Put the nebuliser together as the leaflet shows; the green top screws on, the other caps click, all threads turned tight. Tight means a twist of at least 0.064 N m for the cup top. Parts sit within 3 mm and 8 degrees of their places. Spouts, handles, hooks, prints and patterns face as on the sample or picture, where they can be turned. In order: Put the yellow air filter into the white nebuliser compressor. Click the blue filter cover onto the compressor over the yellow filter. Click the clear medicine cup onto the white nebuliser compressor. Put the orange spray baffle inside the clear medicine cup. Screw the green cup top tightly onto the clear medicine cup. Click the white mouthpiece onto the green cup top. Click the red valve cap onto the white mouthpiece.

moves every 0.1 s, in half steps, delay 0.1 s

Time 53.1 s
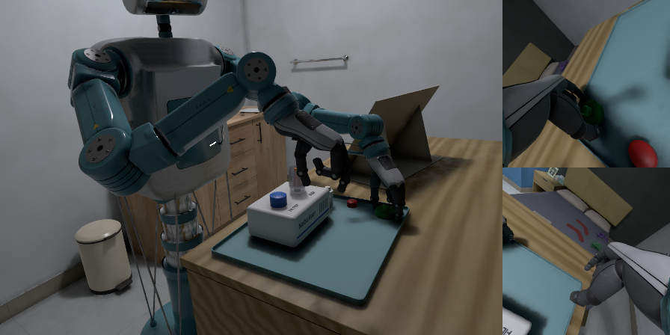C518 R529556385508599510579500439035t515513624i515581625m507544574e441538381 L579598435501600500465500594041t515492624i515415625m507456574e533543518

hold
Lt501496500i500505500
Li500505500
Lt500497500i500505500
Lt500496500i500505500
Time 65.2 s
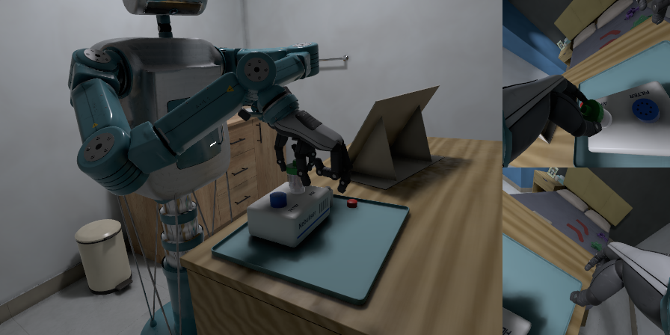C518 R529556385508599510579500439035t515513624i515581625m507544574e440538381 L524565439500600500402500518028t516484624i515424625m506456572e539505503

L500500500500552500500t501473494m500500497
L500500500500580500500m500500497e531480562
L500500500500600500500m500500497
L500500500500608500500e532480585
L501500502500606500500m500500497
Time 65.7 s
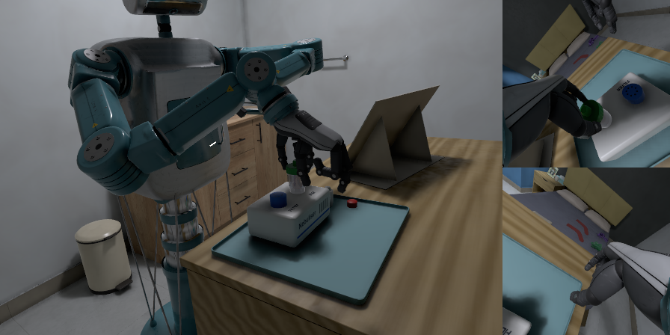C518 R529556385508599510579500439035t515513624i515581625m507544574e440538381 L524565439500600500425500567028t515484624i515425625m506456567e545501515

L501500502500598500500
L502500501502590501500e507466537
L502500501501582502500i503527493m500499498
L502498501499572502500
L504498499499566502500
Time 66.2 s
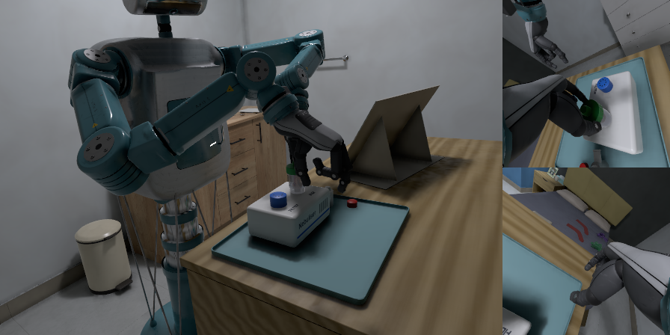C518 R529556385508599510579500439035t515513624i515581625m507544574e440538381 L524565439501600501503499600028t515483624i515424625m507456564e548495528

L503498497500568500500e502546499
L503498497500576500500e499584489
L502498499499584502500e491588471
L502498499499594502500
L502498499500602500500
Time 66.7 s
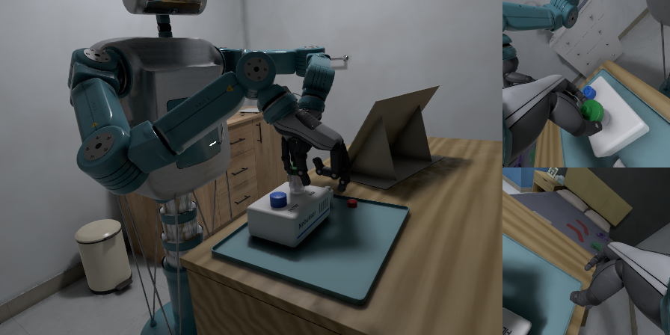C518 R529556385508599510579500439035t515513624i515581625m507544574e440538381 L524565439501600500565499576028t517484625i516424625m507455563e548508526

L501498498502600501500
L501498498502588501500
L501498498502568501500e465492427
L501496498500552500500
L501496498500542500500
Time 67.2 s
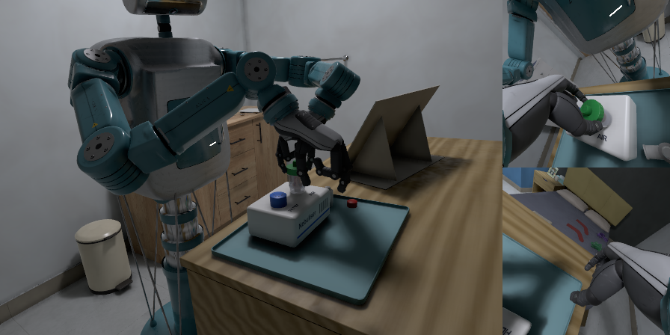C518 R529556385508599510579500439035t515513624i515581625m507544574e440538381 L524566439500600500600500506028t518483625i515424625m507455563e540513506

L501496498502538501500e474486458
L498498499502538499500t497474493
L498496499501536498500
L500496500500524500500
L500496500502512501500t493475494i505528493
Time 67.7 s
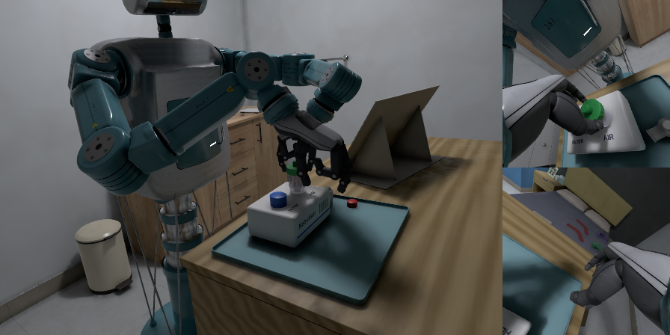C518 R529556385508599510579500439035t515513624i515581625m507544574e440538381 L524566439500600500596499472027t521482624i514424625m507455563e534511496

hold
Lt491475493i505529492
hold
hold
hold
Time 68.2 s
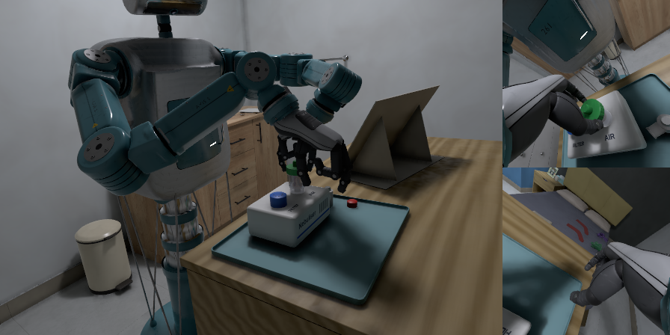C518 R529556385508599510579500439035t515513624i515581625m507544574e440538381 L524565439500600500595500468027t520482624i514424625m507455563e533510495

L500494500
Lt492475493
hold
hold
Lt495477495i505526494
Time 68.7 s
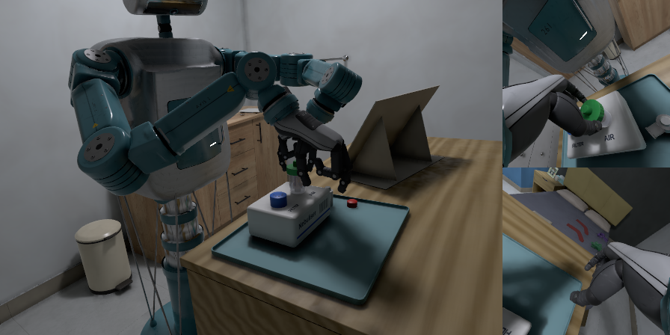C518 R529556385508599510579500439035t515513624i515581625m507544574e440538381 L524565439500600501595500468028t517483624i514424625m507455563e533510495

Lt497489498i502512498
Lt501500500i499500500
Lt501501500i499499500
Lt500501500i499498500
Lt500501500i500498500
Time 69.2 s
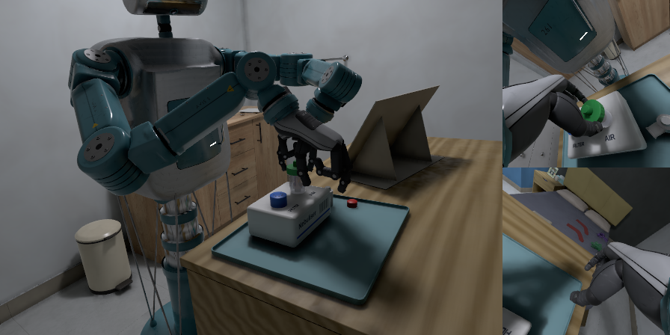C518 R529556385508599510579500439035t515513624i515581625m507544574e440538381 L524565439500600500594500467031t517485624i514422626m507455563e533510495

Lt500503500i500496500
Lt499508500i501493500m500501505
Lt499507500m500502507
Lt499504500m500502508
Lt499500500m500500506
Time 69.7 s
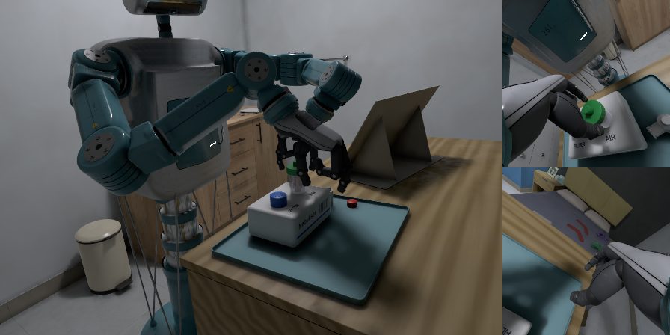C518 R529556385508599510579500439035t515513624i515581625m507544574e440538381 L524565439500600500594500467040t516492625i515416626m507457567e532510495

Lm500499504
Lm500499503
hold
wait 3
L500502500
L500504500
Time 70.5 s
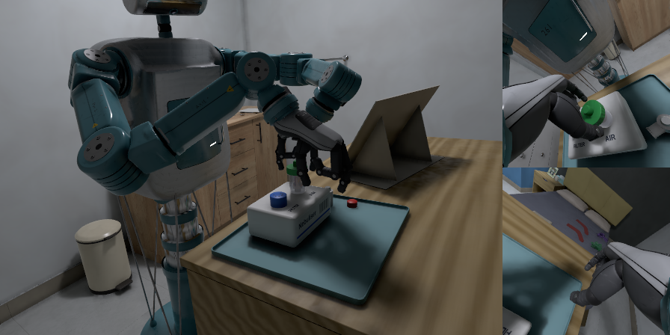C518 R529556385508599510579500439035t515513624i515581625m507544574e440538381 L524565439500600500594500467041t515492625i515415626m506457574e533510495

hold
hold
hold
Rt500504500i500496500 L500482500
Rt500505500i500495500 L499460502
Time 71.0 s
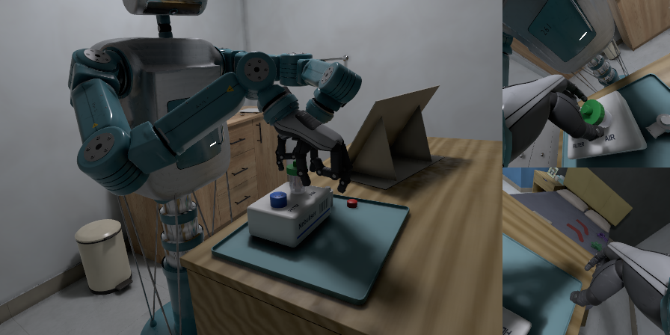C518 R529556385508599510579500439035t515513624i515581625m507544574e440538381 L524565439500600500594500467041t515492625i515415626m506457574e532510495

L498438508500492500500
Rt500504500i501495500 L496426515502484499500e525460531
Rt501517497i502483497m500500498 L495430526504474499500e533460546
Rt500502500i501497500m500500501 L494440531504466499500e537468555
Rt500497501i500505501 L493450533504462501500e536476561
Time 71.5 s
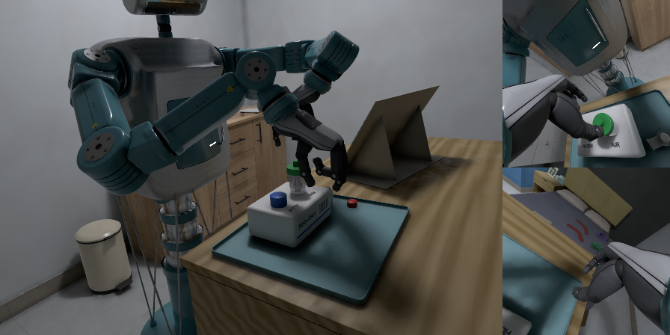C518 R529556385508599510579500439015t516525623i516567624m507544573e440538381 L523549443501600502598499480041t515492625i515414626m506457574e538502501

Rt499492501 L493452533506462502500
L491454533506462502500
L492456531506462502500
L494460530506462502500
R503500503 L494460530506462502500
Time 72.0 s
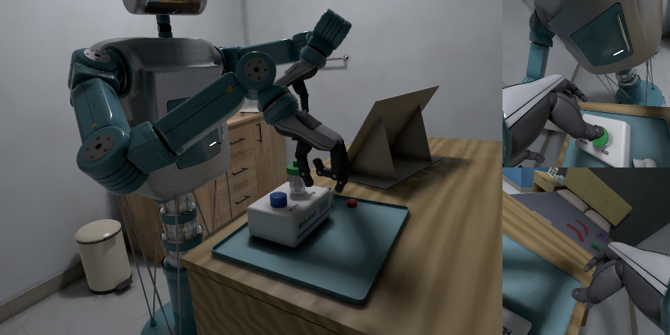C518 R529556385508599510579500439026t515518624i516576626m507544575e440538381 L521535453499600507598499519041t515492625i515414626m506457574e546495520

R512504518 L494462531505462503500e513474555
R523508537 L496462532505462503500
R536514561 L496462530505462503500
R543518580 L496462530505462503500
R543520590499498502500 L494462530505462503500
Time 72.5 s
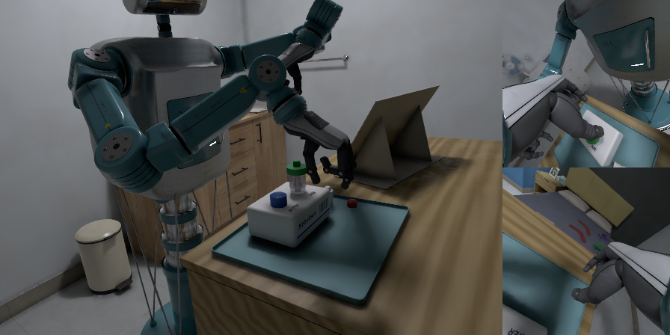C518 R536559397508599510579500439026t515518624i516576626m507544575e448540387 L519525461494599511586500552041t515492625i515414626m506457574e549489535

R540522593498496501500 L494464531505462503500
R535522596495494503500 L494462531505462505500
R530524599495492503500 L496462532505462505500e494476556
R524524599495490503500 L496462532505462505500e490474562
R520526598495488505500e537504549 L495462534503462505500e487476559
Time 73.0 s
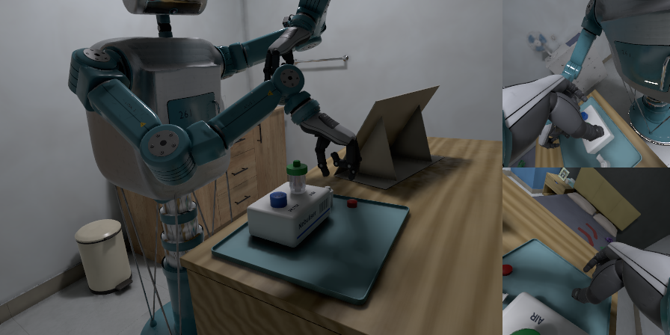C518 R544564419505600507582500443026t515518624i516576626m507544575e459541398 L518516468487598512565500576041t515492625i515414626m506457574e548485547

R516528597495488505500e534502550 L493460533503462505500e485480558
R512530598495490503500e531504556 L495458536503462505500e483480558
R505534599495490503500e524510558 L494458538503462505500e480482559
R502536596495490503500e524502550 L492454539502462507500e479484558
R498540580496492501500e521490530 L491452541502464507500e475486556
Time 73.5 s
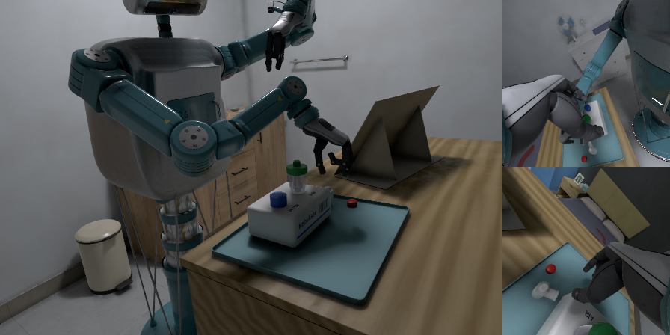C518 R547574448500600502588500452026t515518624i516576626m507544575e469543415 L515503479478597507531500595041t515492625i515414626m506457574e543478565

R497540559498494501500e517484515 L493452542500466506500e474488553
R497532534e511488507 L494456538501478502500
R498524516e504494501 L494466531501490502500
R499512504 L495480517
L499492504500500500500
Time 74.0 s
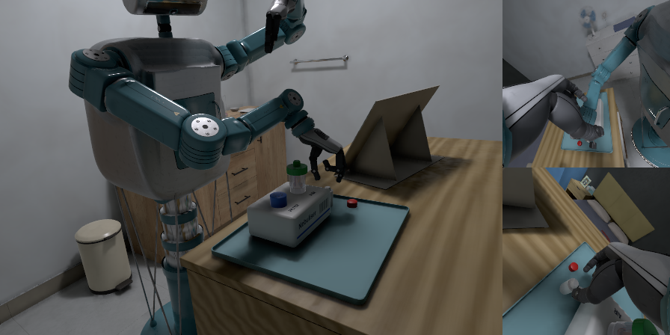C518 R547581457500600500589500454026t515518624i516576626m507544575e472541417 L514494487474596504514500599041t515492625i515414626m506457574e538476574

hold
hold
hold
R498518499e499496496
R498536499e500494492
R498540499e502492492
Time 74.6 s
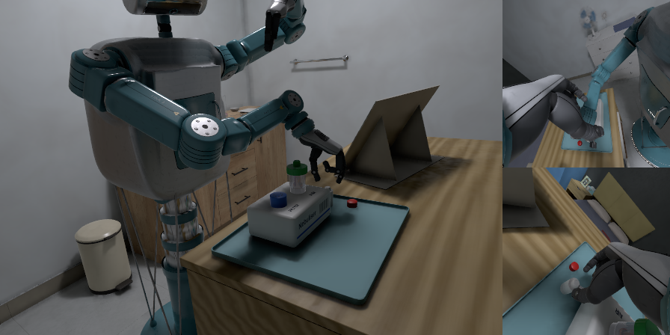C518 R547582456500600500589501454026t515518624i516576626m507544575e472540417 L514493487474597504514500599041t515492625i515414626m506457574e538476575

R500534500e503492495
R501526498e502494499
R500520500
R500510500
hold
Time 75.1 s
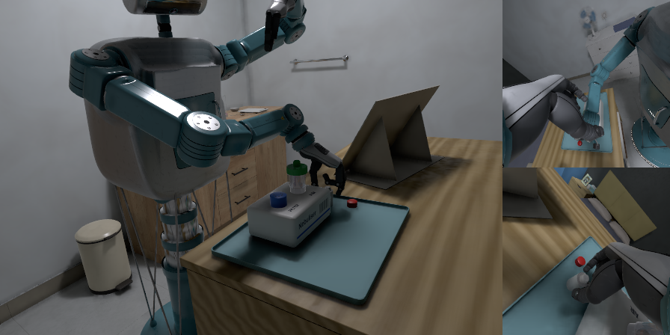C518 R546591456500600500589501454026t515518624i516576626m507544575e472539416 L514493487474597504514500599041t515492625i515414626m506457574e538476575

R500500500
hold
Rt500503500i499497500
Rt500505500i499495500
Ri500495500
Rt500504500i500494500
Rt500503500i500494500
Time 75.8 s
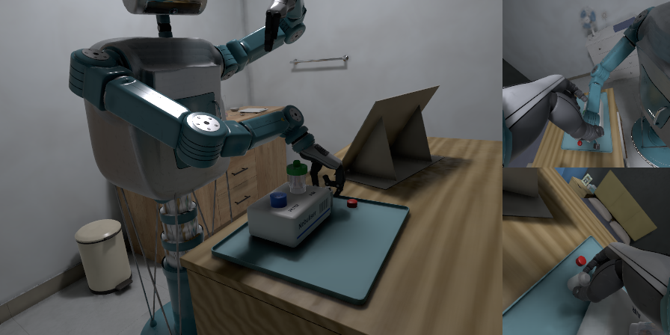C518 R546591456500600500589501454020t515523624i515571626m507544575e472539416 L514493487474597504514500599041t515492625i515414626m506457574e538476575

Rt500503500i500494500
Rt500503500i500494500
Rt500499500i500498500
Rt501512497i502487496m500500498
Rt502526492i504475490m500500497
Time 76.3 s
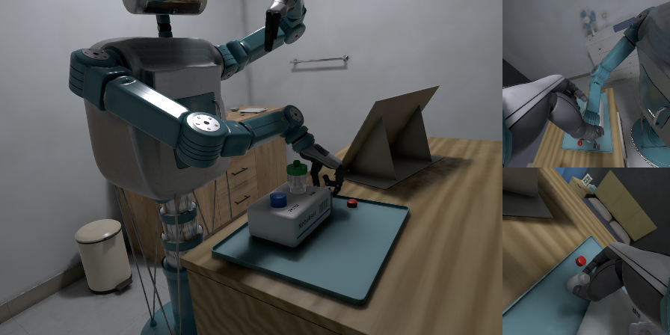C518 R546591456500600500589501454015t515524624i515565626m507544575e472539416 L514493487474597504514500599041t515492625i515414626m506457574e538476575

R500498500t504536486i507467484m500500497
R500486500500496500500i506468485m500500497
R498470499500490500500t504535486i507467484m500500497e507478481
R498452499500480500500m500500497e506468469
R496438501500472500500m500500497e501464463
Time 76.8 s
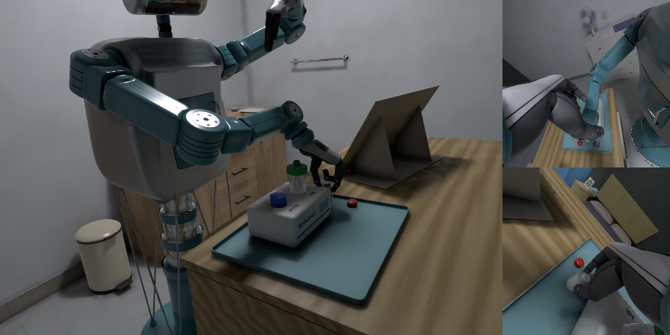C518 R546587456500600500591500459012t515527624i515563625m507544570e472537414 L514493487474597504514500599041t515492625i515414626m506457574e538476575

R494432500500466500500
R491434502500462500500m500500497
R487438501500462500500
R485442500500462500500m500500497
R484444500500462500500
